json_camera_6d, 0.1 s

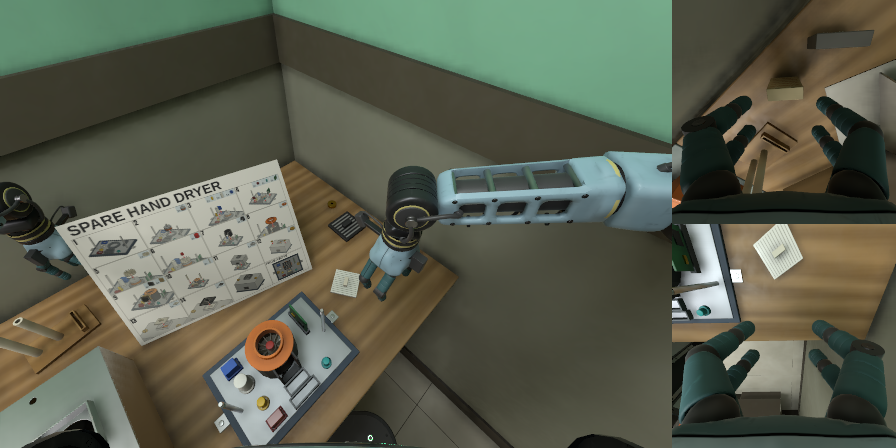R 102 105 528, 0 63 78, 72 -54 44, 58, tips 18 -38 130, 19 37 131, -19 37 131, -19 -37 131. L -592 104 632, 0 63 77, 100 -5 3, 67, tips 19 41 131, 19 -41 131, -19 -41 131, -19 41 131. Base. Camera 1459, 0 -63 -77
{"right": {"position": [0.102, 0.105, 0.528], "rotation": [-0.698, -0.555, 0.453, 0.716, -0.543, 0.438], "gripper": 0.058, "thumb": [0.018, -0.038, 0.130], "index": [0.019, 0.037, 0.131], "middle": [-0.019, 0.037, 0.131], "ring": [-0.019, -0.037, 0.131]}, "left": {"position": [-0.592, 0.104, 0.632], "rotation": [-0.058, -0.772, 0.632, 0.998, -0.048, 0.033], "gripper": 0.067, "thumb": [0.019, 0.041, 0.131], "index": [0.019, -0.041, 0.131], "middle": [-0.019, -0.041, 0.131], "ring": [-0.019, 0.041, 0.131]}, "base": [0.000, 0.000, 0.000]}

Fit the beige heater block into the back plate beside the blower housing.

{"right": {"position": [0.102, 0.105, 0.528], "rotation": [-0.698, -0.556, 0.452, 0.716, -0.544, 0.436], "gripper": 0.059, "thumb": [0.018, -0.038, 0.130], "index": [0.019, 0.038, 0.131], "middle": [-0.019, 0.038, 0.131], "ring": [-0.019, -0.038, 0.131]}, "left": {"position": [-0.590, 0.108, 0.639], "rotation": [-0.102, -0.769, 0.631, 0.995, -0.077, 0.067], "gripper": 0.067, "thumb": [0.019, 0.042, 0.131], "index": [0.019, -0.042, 0.131], "middle": [-0.019, -0.042, 0.131], "ring": [-0.019, 0.041, 0.131]}, "base": [0.000, 0.000, 0.000]}
